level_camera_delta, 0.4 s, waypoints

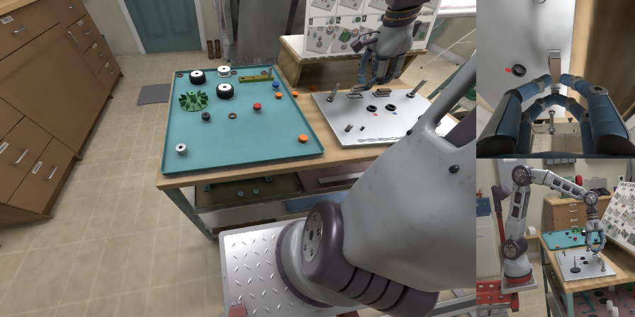R 407 257 470, 28 96 2, -8 0 100, 10, tips 18 -12 147, 18 14 147, -18 5 144, -18 -6 144. Base. Camera 317, 0 81 58, 100 0 0

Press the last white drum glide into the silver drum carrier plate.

R503512500500500521490t500513494i500482492m500492496r500508496 B500500500
